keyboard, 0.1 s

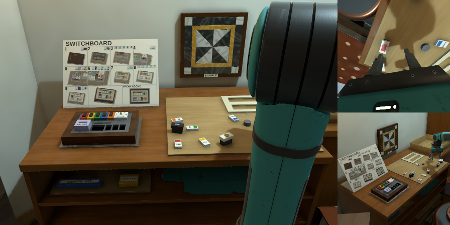R 353 444 821, -1 100 1, -72 -1 69, 57. Camera 1318, 0 46 89, 100 1 0

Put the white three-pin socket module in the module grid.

> d20 f3 s1 e2
